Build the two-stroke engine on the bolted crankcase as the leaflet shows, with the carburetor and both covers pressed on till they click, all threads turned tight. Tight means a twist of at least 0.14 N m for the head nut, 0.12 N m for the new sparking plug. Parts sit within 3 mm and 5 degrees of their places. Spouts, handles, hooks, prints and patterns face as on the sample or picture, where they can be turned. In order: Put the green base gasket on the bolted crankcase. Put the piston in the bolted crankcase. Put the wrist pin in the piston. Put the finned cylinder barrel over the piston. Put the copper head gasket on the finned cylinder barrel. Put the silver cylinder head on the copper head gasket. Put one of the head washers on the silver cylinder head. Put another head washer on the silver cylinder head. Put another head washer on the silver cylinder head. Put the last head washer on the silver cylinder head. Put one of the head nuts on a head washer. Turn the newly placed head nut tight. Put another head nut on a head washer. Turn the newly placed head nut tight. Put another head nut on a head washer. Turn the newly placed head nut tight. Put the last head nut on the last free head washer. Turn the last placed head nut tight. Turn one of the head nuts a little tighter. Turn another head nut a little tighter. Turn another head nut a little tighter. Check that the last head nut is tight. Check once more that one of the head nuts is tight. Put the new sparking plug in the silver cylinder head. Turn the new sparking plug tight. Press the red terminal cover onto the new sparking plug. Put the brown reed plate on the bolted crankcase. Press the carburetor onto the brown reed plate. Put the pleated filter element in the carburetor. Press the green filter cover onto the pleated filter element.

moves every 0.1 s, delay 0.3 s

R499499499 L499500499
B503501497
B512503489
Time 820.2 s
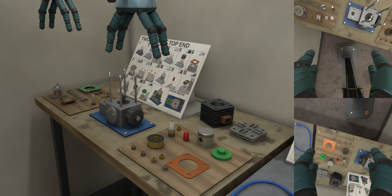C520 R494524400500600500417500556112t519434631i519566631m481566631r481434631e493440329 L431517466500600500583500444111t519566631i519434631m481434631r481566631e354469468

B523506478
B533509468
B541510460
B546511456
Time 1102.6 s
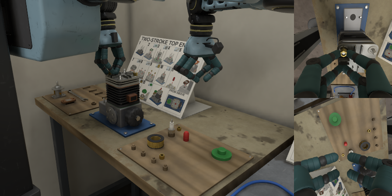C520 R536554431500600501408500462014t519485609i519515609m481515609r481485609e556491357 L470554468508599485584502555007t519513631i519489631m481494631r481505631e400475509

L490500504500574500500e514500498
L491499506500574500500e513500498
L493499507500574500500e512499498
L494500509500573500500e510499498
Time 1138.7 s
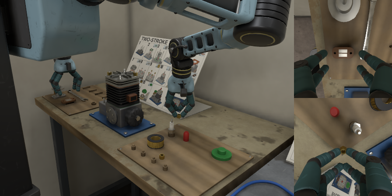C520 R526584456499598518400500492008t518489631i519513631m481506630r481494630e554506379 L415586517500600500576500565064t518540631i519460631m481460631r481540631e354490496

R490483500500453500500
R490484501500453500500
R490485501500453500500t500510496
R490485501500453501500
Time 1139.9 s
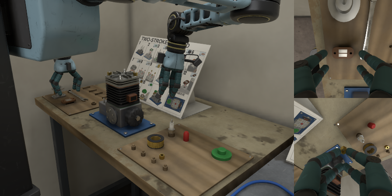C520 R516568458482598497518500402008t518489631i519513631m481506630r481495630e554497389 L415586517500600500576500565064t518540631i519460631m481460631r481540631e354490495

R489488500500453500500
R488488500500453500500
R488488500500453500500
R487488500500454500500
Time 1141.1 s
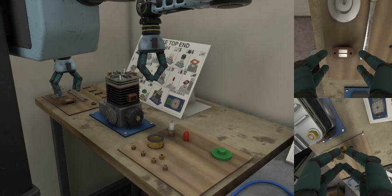C520 R504556460505598483596500528008t518489631i519513631m481506630r481495630e546490407 L415586517500600500576500565064t518540631i519460631m481460631r481540631e354490495

R484489500500453500500
R484489500500454500500
R482489500500454500500
R481489500500454501500
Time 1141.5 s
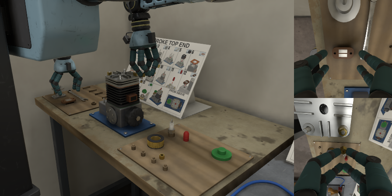C520 R499553460513598488566500575008t518489631i519513631m481506630r481495630e543487411 L415587517500600500576500565064t518540631i519460631m481460631r481540631e354490495

R479490500500454501500
R478492501500454501500
R477495501500458500500
R477498501500463500500
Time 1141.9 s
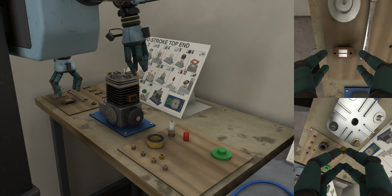C520 R493549461518598497517500599008t518489631i519513631m481506630r481495630e541484413 L415587517500600500576500565064t518540631i519460631m481460631r481540631e354490495

R481501501500472500500
R486503500500481500500
R492503499501490501500t500509497i500485494m500489495r500511495
Rt500505498i500490496m500494497r500506497
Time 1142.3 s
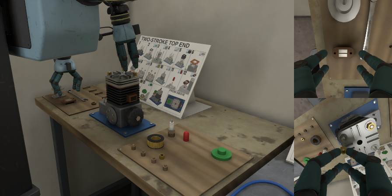C520 R485548462517598505469501595008t518489631i519513631m481506630r481495630e539483416 L415586517500600500576500565064t518540631i519460631m481460631r481540631e354490496

Rt500504498i500492497m500495498r500505498
R501499498500500500500t500505498
hold
R500499499
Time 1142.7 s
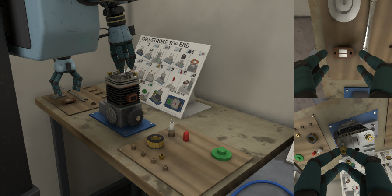C520 R482549462516598508457500590008t518489631i519513631m481506630r481494630e538483417 L415587517500600500576500565064t518540631i519460631m481460631r481540631e354490496

R500500499
R500502498
R499504497500499500500
R499505497
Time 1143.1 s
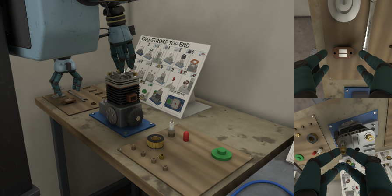C520 R482548462516598507457500590009t518488631i519513631m481506630r481494630e538483417 L415587517500600500576500565064t518540631i519460631m481460631r481540631e354490496

R499506497
R500506498
R500507498
R500507498
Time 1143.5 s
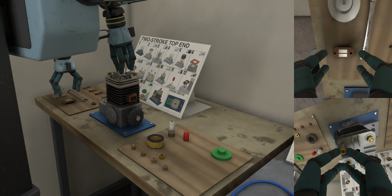C520 R482550462516598507457500590009t518488631i519513631m481506630r481494630e537483418 L415586517500600500576500565064t518540631i519460631m481460631r481540631e354490496

R500506498
R500505498
R500504498
R500504499
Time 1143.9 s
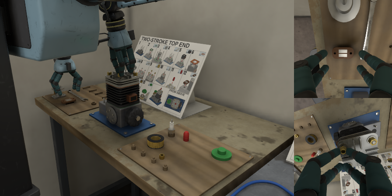C520 R482552462516598507456500590009t518488631i519513631m481506630r481494630e537485418 L415586517500600500576500565064t518540631i519460631m481460631r481540631e354490496

Rt500506498m500494497r500506497
R500499498t500507497i500490496m500492496r500508496
Rt500508497m500491496r500509496
Ri500489496
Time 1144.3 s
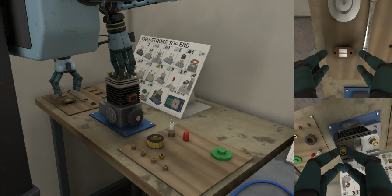C520 R482554462516598507456500590009t518488631i519513631m481506630r481494630e537485418 L415586517500600500576500565064t518540631i519460631m481460631r481540631e354490496

hold
hold
hold
R500500498500510500500t500506498i500491497m500494497r500506497
R501500496500521500500i500490496m500493497r500507497
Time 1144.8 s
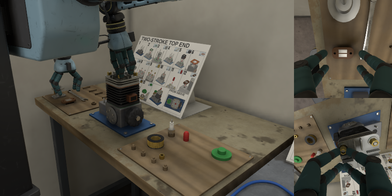C520 R482553462516598507456500590008t518489631i519513631m481506630r481494630e537485418 L415587517500600500576500565064t518540631i519460631m481460631r481540631e354490496

R501500494500536500500
R500500492500548500500
R499500491500560500500
R497500490500567500500t501508496i500488495m500490495r500510495
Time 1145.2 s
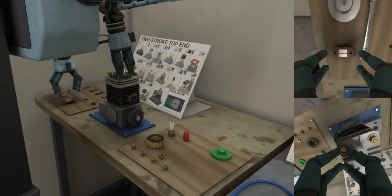C520 R482553461517598505470500595009t518488631i519513631m481506630r481494630e537485418 L415586517500600500576500565064t518540631i519460631m481460631r481540631e354490495

R495500490500572500500t501510496i500486494m500488494r500512494
R494500491500573500500t501511495i500484493m500486493r500514493
R492500493500574500500t500512495i500482492m500485492r500515492
R491500495499574500500t500513495i500480491m500483491r500517491
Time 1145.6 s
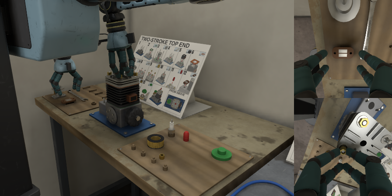C520 R482553458516598493539500592008t518488631i519513631m481506630r481494630e536488419 L415586517500600500576500565064t518540631i519460631m481460631r481540631e354490496

R491500497499574500500t500514494i500479490m500482490r500518490
R491500499500573500500
R491500501500573500500
R492500503500574500500
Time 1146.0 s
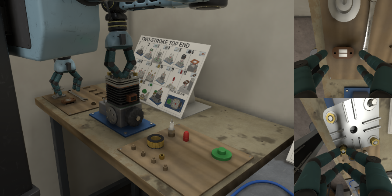C520 R479553456505598483596500529007t518489631i519513631m481505630r481495630e536492418 L415586517500600500576500565064t518540631i519460631m481460631r481540631e354490495

R493500505500574500500
R494500506500574500500
R496500508500574500500
R498500508501574501500
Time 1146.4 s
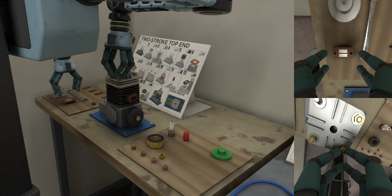C520 R475554456490598485584500446007t518489631i519513631m481505630r481495630e539494415 L415586517500600500576500565064t518540631i519460631m481460631r481540631e354490496

R500500509501574500500
R502500508500573500500
R504500508500573500500
R506500507500574501500e501501498
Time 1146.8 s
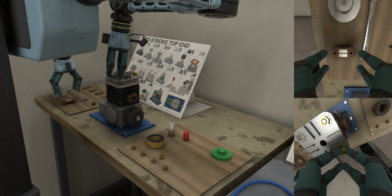C520 R474554459483598498512500401007t518489631i519513631m481505630r481495630e542496412 L415586517500600500576500565064t518540631i519460631m481460631r481540631e354490496

R508500505501574501500
R509500503501573500500
R509500501500569500500
R509500500500563500500
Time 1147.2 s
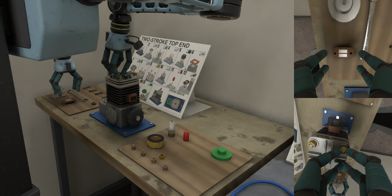C520 R475554463488599512432500427007t518489631i519513631m481505630r481495630e543497410 L415586517500600500576500565064t518540631i519460631m481460631r481540631e354490496

R507500499500551500500
R505500498500539500500
R503500498500523500500
R502500498500511500500
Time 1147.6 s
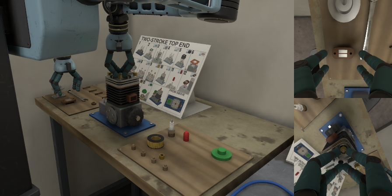C520 R478554464500598517400501497007t518489631i519513631m481505630r481495630e542499411 L415587517500600500576500565064t518540631i519460631m481460631r481540631e354490496

Rt500511495i500482492m500485492r500515492
Rt500507497i500488495m500491496r500509496
Rt500506498i500490496m500493497r500507497
hold
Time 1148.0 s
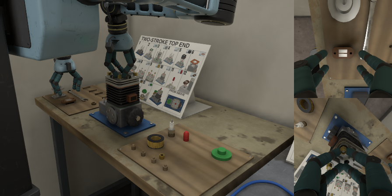C520 R479554464505599517403501524007t518489631i519513631m481505630r481495630e540500412 L415586517500600500576500565064t518540631i519460631m481460631r481540631e354490496

Rt500506498
Rt500505498i500492497m500495497r500506497
R500499498t500502499i500497499m500498499r500502499
R500498498501499500500t500499500i500501500m500501500r500499500
R499498499501491500500t500497500i500503500m500503500r500497500
R497498499500480500500t500495500i500505500m500505500r500495500e503493499
R495498499500466500500t500494500i500506500m500509500r500491500
R494497498500454500500t500497500i500502500m500508501
R493498497501442501500i500499500
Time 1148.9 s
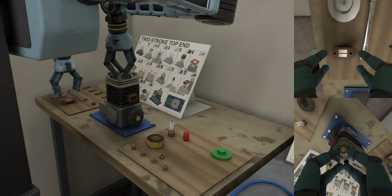C520 R479553464504598517402501519013t518487631i519516631m481508630r481492631e540500412 L415587517500600500576500565064t518540631i519460631m481460631r481540631e354490496

R492499496501435501500
R492499494502431501500m500502500r500498500
R494499493502430502500
R495499491502429502500
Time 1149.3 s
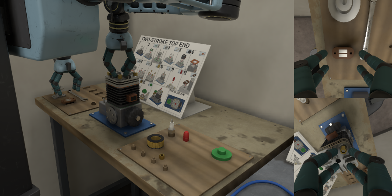C520 R477553464494598516407500464020t518482631i519518631m481516631r481484631e542497411 L415586517500600500576500565064t518540631i519460631m481460631r481540631e354490496

R497499490501428503500
R498499490501428503500
R500499490500429503500
R502499490500429503500
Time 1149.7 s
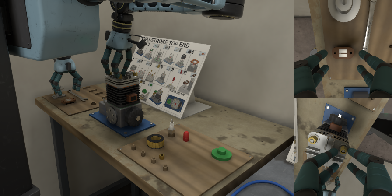C520 R474553461482598507464500407019t518482631i519517631m481517631r481483631e544497409 L415586517500600500576500565064t518540631i519460631m481460631r481540631e354490496

R504499490499429503500
R505499491499428503500
R507500493498428502500
R508500495498429502500
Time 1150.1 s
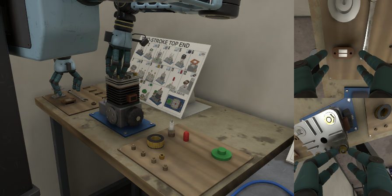C520 R474553458480597489546500411019t518482631i519517631m481518631r481482631e542496411 L415587517500600500576500565064t518540631i519460631m481460631r481540631e354490496

R508499496497429501500
R508499498498429500500
R508499500498429499500
R508499501498429499500
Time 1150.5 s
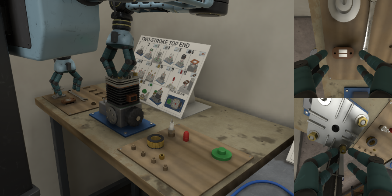C520 R477553456493596474597500475019t518483631i519517631m481518631r481482631e537495417 L415587517500600500576500565064t518540631i519460631m481460631r481540631e354490496

R507499503498429499500
R506500504499429499500
R505500505499429498500
R503501505500433499500
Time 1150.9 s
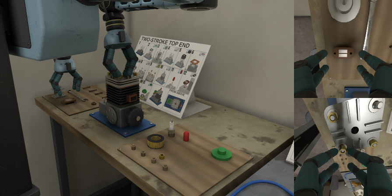C520 R480552457516596476583500556019t518483631i519517631m481518631r481482631e532492422 L415587517500600500576500565064t518540631i519460631m481460631r481540631e354490496

R501501505500439499500
R500502504500451499500
R500502503500463499500
R500501501500478500500
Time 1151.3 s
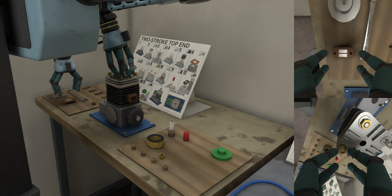C520 R482553459530595495516500599019t518483631i519517631m481518631r481482631e530488424 L415586517500600500576500565064t518540631i519460631m481460631r481540631e354490496

hold
hold
R500500498500499500500
hold
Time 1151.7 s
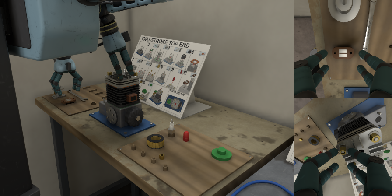C520 R482553461531595508474500597019t518483631i519517631m481518631r481482631e532485423 L415586517500600500576500565064t518540631i519460631m481460631r481540631e354490496

hold
Rt500505500i500495500m500495500r500504500
hold
Rt500505500i500495500r500504500
Rt500505500i500495500m500495500r500504500
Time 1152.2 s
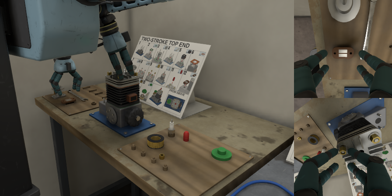C520 R482553461530595508473500596019t518483631i519517631m481518631r481482631e532485422 L415586517500600500576500565064t518540631i519460631m481460631r481540631e354490496

Rt501500500i500499500m500495500r500504500
Rt500499499r500504500
Rt500499499i500500499m500495500r500504500
Rm500495500r500504500
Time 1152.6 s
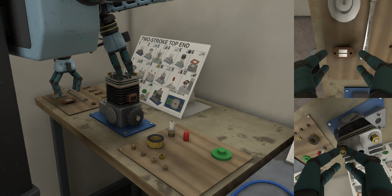C520 R482553461530595508473500596010t518487632i519513632m481512631r481487631e532485422 L415586517500600500576500565064t518540631i519460631m481460631r481540631e354490496

Rr500504500
Rm500497500r500504500
Rt500502499i500495498m500496498r500503498
Rt500508497i500487495m500488494r500511494
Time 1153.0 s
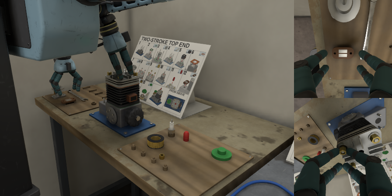C520 R482553461530595508473500596012t519486631i519514631m481506631r481492631e532485422 L415587517500600500576500565064t518540631i519460631m481460631r481540631e354490496

Rt500512495i500480491m500481489r500518490
Rt500512494i500479490m500480488r500519489
R500499498500505500500t500512495m500481489
R500499497500514500500r500518490
R500499496500527500500
R500499494500540500500
R499499493500552500500
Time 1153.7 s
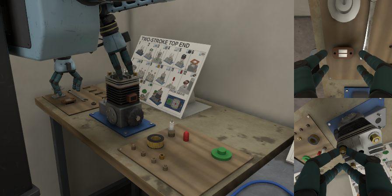C520 R482554461531595508474500597008t519488630i519512631m481504630r481494630e532485423 L415587517500600500576500565064t518540631i519460631m481460631r481540631e354490496

R498499492500561500500
R496499492500566500500e496501503
R495499492500569500500e500500500
R494499494500569500500e504501497
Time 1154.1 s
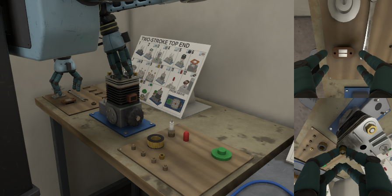C520 R482554459531595495515501599008t519488630i519511630m481504630r481494630e530488424 L415586517500600500576500565064t518540631i519460631m481460631r481540631e354490496

R493499495500570500500
R493499496500570500500
R492499498500570500500
R492499500500570500500
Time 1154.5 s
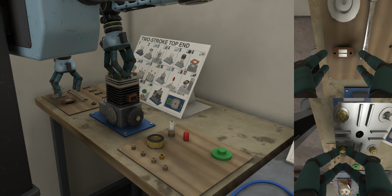C520 R480554457518595474581501558008t518488630i519511631m481504630r481494630e530489424 L415587517500600500576500565064t518540631i519460631m481460631r481540631e354490496

R493499502500570500500e520511479
R494499503500570500500e520512477
R495499505500570500500
R496499506500570500500
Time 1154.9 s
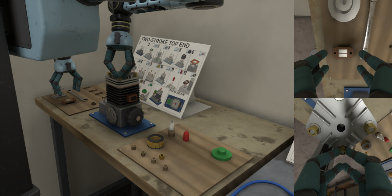C520 R477554456493595469598500479008t518488630i519511631m481504630r481494630e535492419 L415586517500600500576500565064t518540631i519460631m481460631r481540631e354490495

R498499507500570500500
R499499507500570500500
R501499507500569500500
R503499507500569500500
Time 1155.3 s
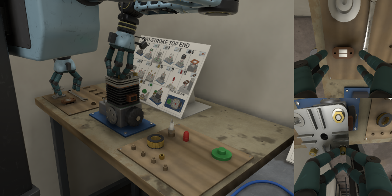C520 R474554458473595484550500414008t518488630i519512631m481504630r481494630e542495411 L415586517500600500576500565064t518540631i519460631m481460631r481540631e354490495

R504499506500569500500
R505499505501570500500
R507499504501570500500
R507499503501568500500e494502510
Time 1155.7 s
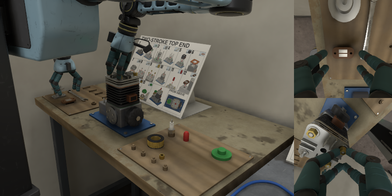C520 R474554461470595509471500404008t518488630i519512631m481504630r481494630e547495405 L415586517500600500576500565064t518540631i519460631m481460631r481540631e354490496

R507499501501563500500e491503514
R507499500500554500500e488505516
R506499499500543500500e489505514
R504499499500530500500
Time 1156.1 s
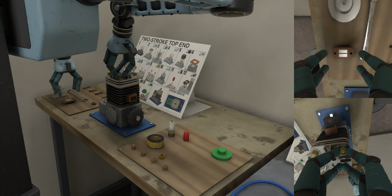C520 R476554463487595528410500457008t518488630i519512631m481504630r481494630e547495405 L415587517500600500576500565064t518540631i519460631m481460631r481540631e354490496

R502499498501517500500
hold
hold
hold
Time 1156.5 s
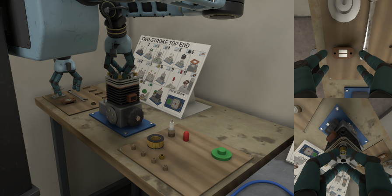C520 R478554464503595531401500510008t519488630i519512631m481504630r481494630e543497409 L415586517500600500576500565064t518540631i519460631m481460631r481540631e354490496

hold
R501498499t500506498i500489496m500490495r500509496
R501497499500498500500t500501500i500501500m500499500r500499500
R500497499500490500500t500498500i500502500m500502500r500498500
R498497499500480500500t500496500i500504500m500504500r500496500
R496497498500466500500t500495500i500503500m500505500r500496500
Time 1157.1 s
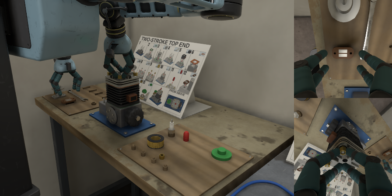C520 R479554464505595531401500516008t519488630i519512631m481504630r481494630e543497410 L415587517500600500576500565064t518540631i519460631m481460631r481540631e354490496

R495498497500454500500t500497500
R494498496500442500500t500499500m500508500r500495500
R494499495500435500500m500508500r500495500e508490489
R494499495500431500500e506492493
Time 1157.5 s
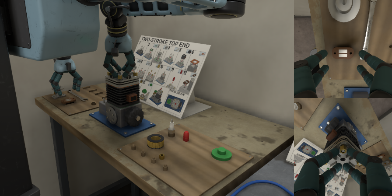C520 R478553464499595531400500496016t519484630i519516631m481508631r481490630e544496408 L415587517500600500576500565064t518540631i519460631m481460631r481540631e354490496

R495499494500429501500r500497500
R496499493501429501500t500499501r500498501
R497499491501428501500
R499499491501428501500
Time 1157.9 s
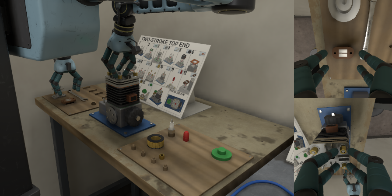C520 R475553463479595522428500431018t519483630i519517631m481516631r481484630e547493404 L415586517500600500576500565064t518540631i519460631m481460631r481540631e354490496

R501499490500428500500
R502500491500428500500
R503500491500429500500
R505499493500429501500
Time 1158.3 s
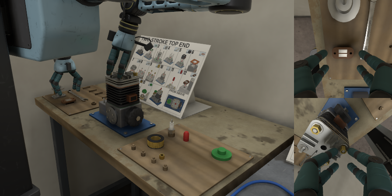C520 R474553460469595499503500400019t519482631i519517631m481517631r481482631e546494407 L415586517500600500576500565064t518540631i519460631m481460631r481540631e354490495

R506499494501429500500
R507499495501428500500
R508499496500428500500
R508499498500429500500
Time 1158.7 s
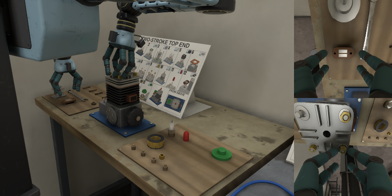C520 R476553457480595476577500436019t519482631i519517631m481517631r481482631e539494415 L415587517500600500576500565064t518540631i519460631m481460631r481540631e354490495

R508499500500429500500
R507500502500429500500
R506500503500429500500
R505500504500429500500
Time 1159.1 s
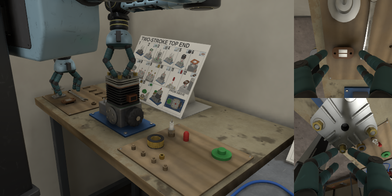C520 R479552456505595469599500516019t519482631i519517631m481517631r481482631e533492422 L415587517500600500576500565064t518540631i519460631m481460631r481540631e354490495

R504500505500430500500
R503500506500434500500
R501501505500440500500
R500502504501451500500
